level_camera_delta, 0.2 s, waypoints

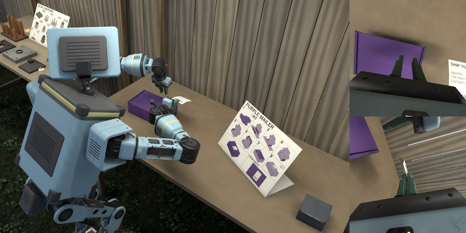R 56 1118 1533, 55 14 82, 9 -99 11, 0. L -22 1150 1675, 15 96 22, 83 0 -56, 24. Base. Camera 1324, 2 62 78, 100 -4 0

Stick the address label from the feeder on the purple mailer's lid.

R500500500500500500501 L500500500 B502516502
